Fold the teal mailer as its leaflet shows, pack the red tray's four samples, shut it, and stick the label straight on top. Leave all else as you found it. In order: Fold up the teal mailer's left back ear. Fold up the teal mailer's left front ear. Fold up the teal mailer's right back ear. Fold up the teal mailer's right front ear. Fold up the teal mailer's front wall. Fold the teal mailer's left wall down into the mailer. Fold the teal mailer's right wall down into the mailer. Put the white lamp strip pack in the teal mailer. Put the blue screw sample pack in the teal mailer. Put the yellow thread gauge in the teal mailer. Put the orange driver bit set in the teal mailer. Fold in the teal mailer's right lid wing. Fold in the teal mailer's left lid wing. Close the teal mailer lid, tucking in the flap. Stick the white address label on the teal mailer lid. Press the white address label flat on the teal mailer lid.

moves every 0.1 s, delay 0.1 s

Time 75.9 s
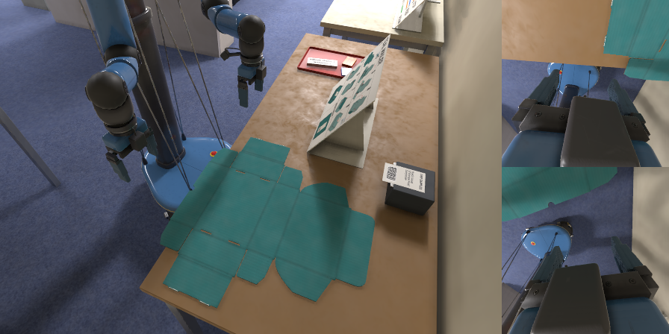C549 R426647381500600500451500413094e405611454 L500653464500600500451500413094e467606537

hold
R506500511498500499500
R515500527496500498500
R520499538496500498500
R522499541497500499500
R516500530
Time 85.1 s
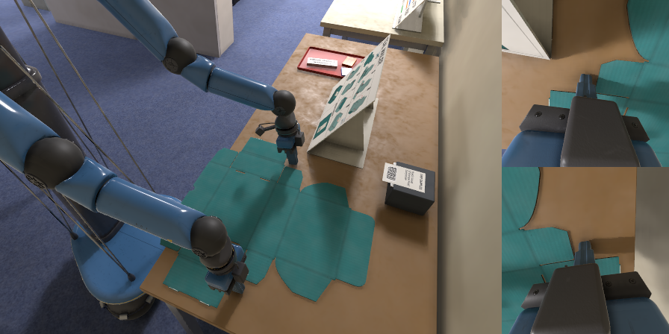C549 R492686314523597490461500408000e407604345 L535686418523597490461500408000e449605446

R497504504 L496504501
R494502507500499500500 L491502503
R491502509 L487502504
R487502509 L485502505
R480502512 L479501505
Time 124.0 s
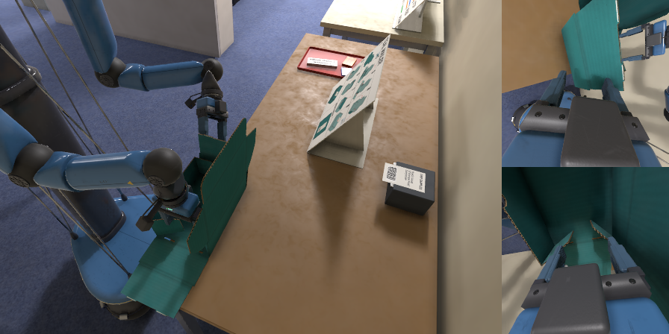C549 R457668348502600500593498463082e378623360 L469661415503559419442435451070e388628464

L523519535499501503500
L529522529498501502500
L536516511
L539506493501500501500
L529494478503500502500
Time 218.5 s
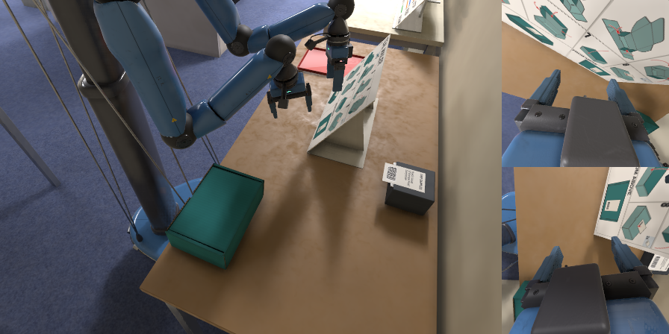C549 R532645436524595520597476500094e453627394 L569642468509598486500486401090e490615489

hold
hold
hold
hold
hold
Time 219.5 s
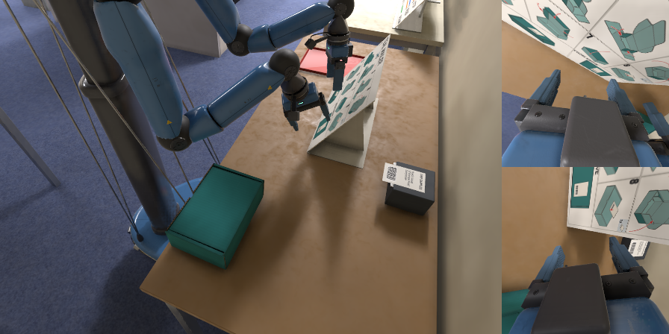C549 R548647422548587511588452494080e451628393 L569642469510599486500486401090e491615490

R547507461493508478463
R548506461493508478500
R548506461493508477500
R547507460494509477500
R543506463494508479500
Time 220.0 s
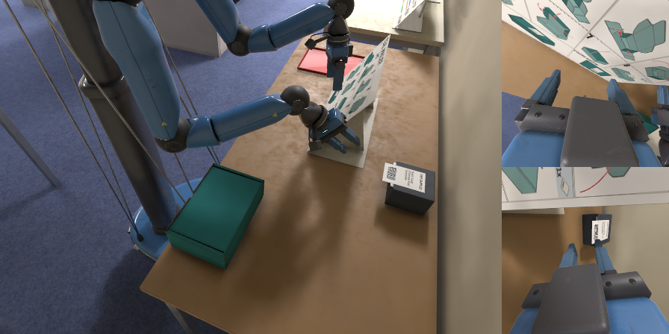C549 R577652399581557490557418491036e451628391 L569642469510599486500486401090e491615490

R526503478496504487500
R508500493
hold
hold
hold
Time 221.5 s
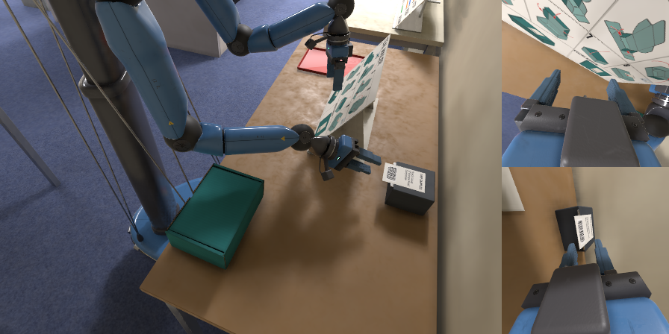C549 R589661392593532484531405492036e456627392 L569642469510599486500486401090e491615490

R505509501500499494500
R505509500500500494500
R506509500500500494500
R510508500500499495500
R515507499500499497500
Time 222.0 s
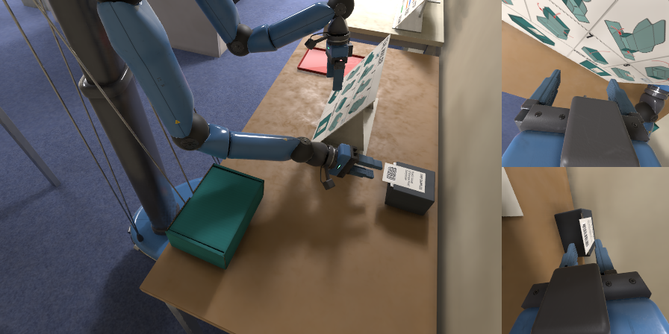C549 R592666393597521485520402492036e460626392 L569642469510599486500486401090e491615490

R518505498499500497500
R518503498
R511501498500500499500
R504500499
hold
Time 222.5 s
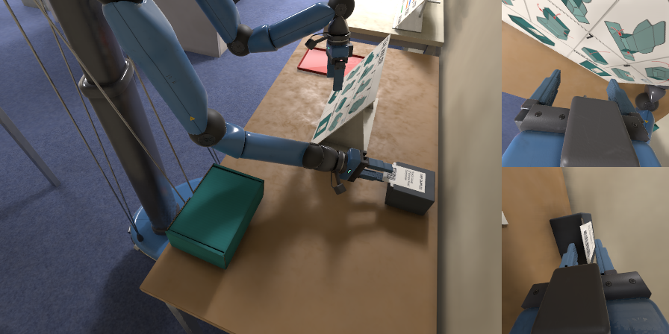C549 R600668392597517485516402493036e471624393 L569642469510599486500486401090e491615490

R500499500500500500464
hold
hold
hold
hold
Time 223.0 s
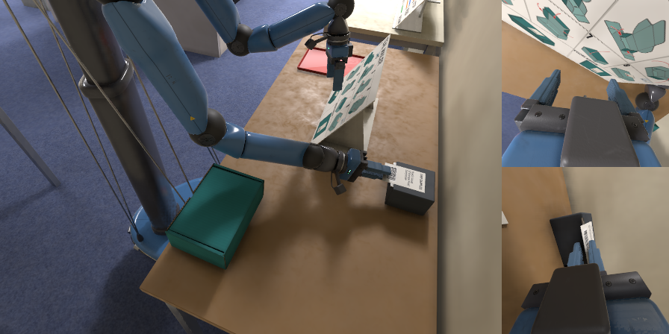C549 R600668392597517485516402493008e471624393 L569642469510599486500486401090e491615490

hold
R499505500
R498500501
R497493501
R495485501
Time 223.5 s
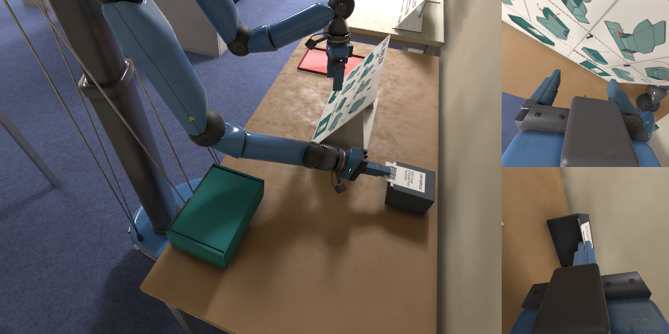C549 R601666392597517485516402493000e470624393 L569642469509599486500486401090e491615490

R493480502
R492476504
R490474504
R490473504
R491473504
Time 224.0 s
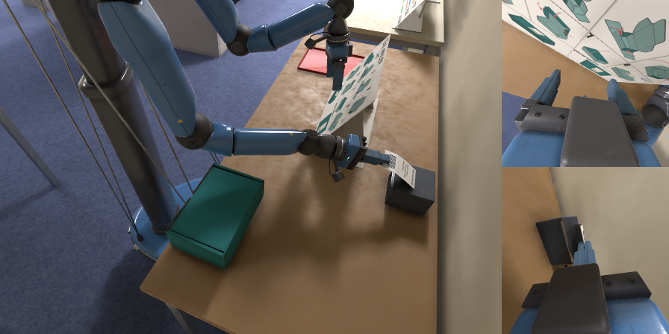C549 R596654393597517485516402493000e463626392 L569641469510598486500486401090e491614490

R494482503
R497493501
hold
hold
hold
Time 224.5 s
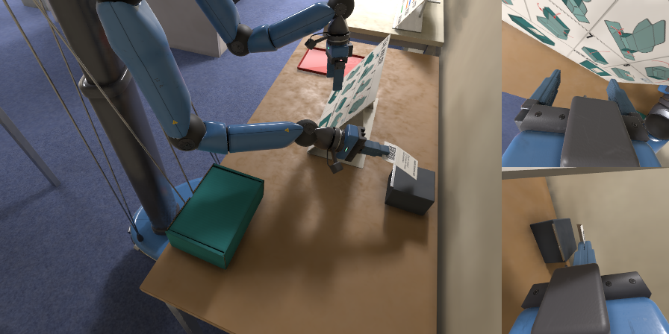C549 R594648394597517485517402493000e458627392 L569642469510599486500486401090e491615490

B495498497
R500499500 B485496492
B472493486
R495496499500500499500 B461489480
B451487475
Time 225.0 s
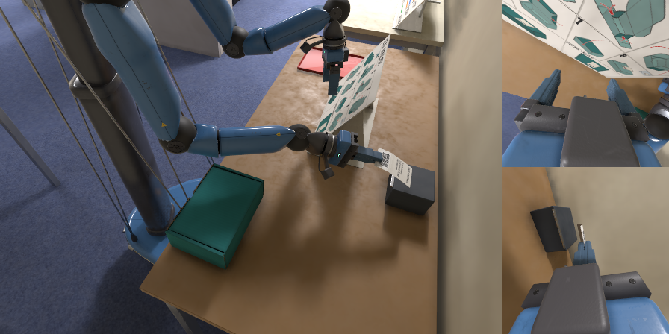C549 R582649385597518481516402493000e445627388 L560642460508599485496485401090e482614484

B445486471
B441485468
B440484468
B442485469
B447486472
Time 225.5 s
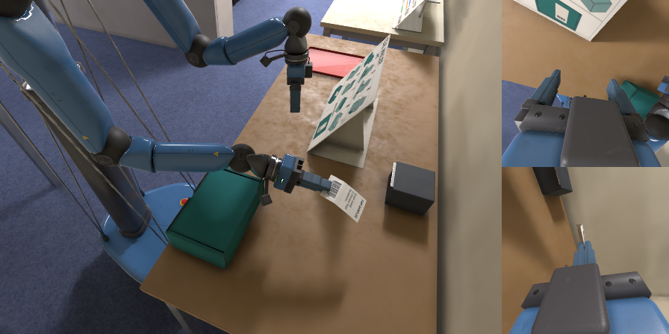C549 R544648361594517471515402491000e414627380 L531642438508599485485486402090e459615472

B453488475
B462490480
B474493485
B486496492
hold
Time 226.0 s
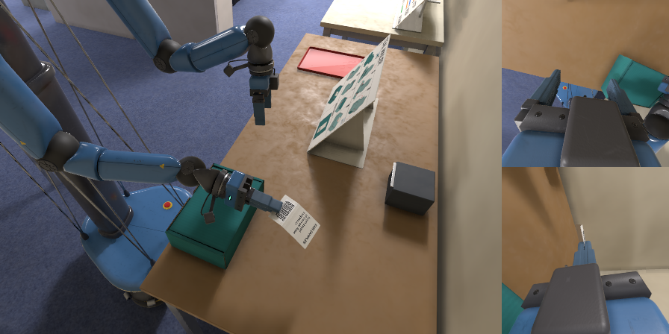C549 R515647347592517464514401490000e385627375 L508641425507598484478486404090e438615463

hold
hold
hold
hold
hold
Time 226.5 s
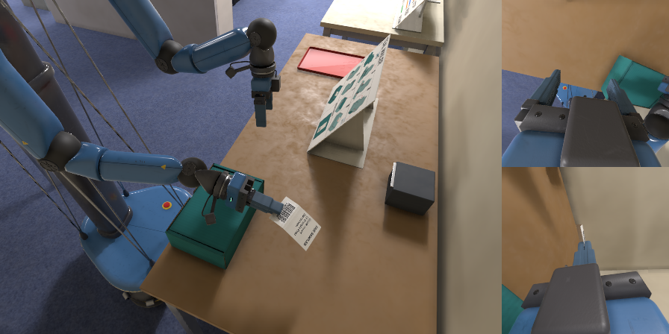C549 R517648347592517464514402490000e384627375 L509642425506599484478486404090e437615463

hold
R501501500
hold
hold
R476500508500497500500 L491500472493502499460
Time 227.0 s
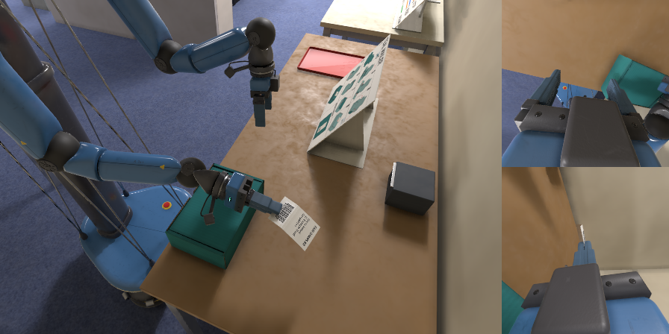C549 R517648347592517464514402490000e384627375 L509642425506599484478486404090e437615463

R452500515500495500500 L483500444487505497460
R442501517500494500500 L480499435485506496460
R443500517500493499500 L480499434484506497500
R444501518500493499500 L482500435483505497460
R446502518500494500500 L483501435483505497460
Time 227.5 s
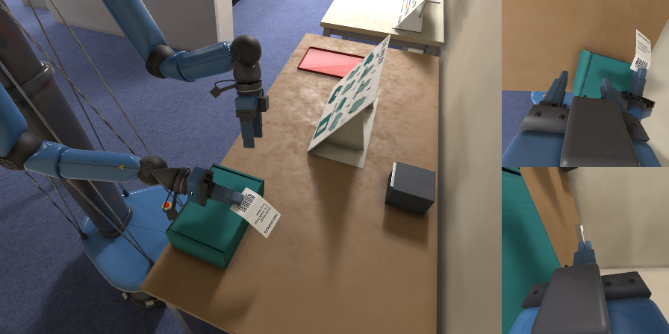C549 R491649355595517473515402491000e360627377 L500642395508591460468465412057e432616458

R446501518500495500500 L482501435483506497460
R449501516500496500500 L482501435483506497460
R468500510500497500500 L481500434484506497460
R489499503 L483500439485505497500
L491500463490503498500
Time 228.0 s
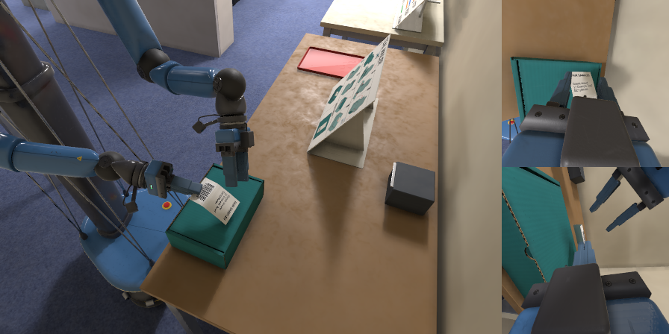C549 R467649363596518480517402492000e334620378 L490643359507575434457443430050e428615451

L498500488
L500499499499500500460
hold
hold
hold
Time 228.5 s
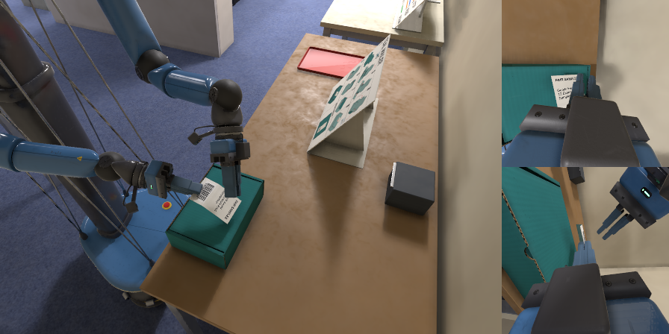C549 R468650363596518480516402492000e333620378 L488643353506571430455439434006e428614449

hold
hold
hold
hold
hold
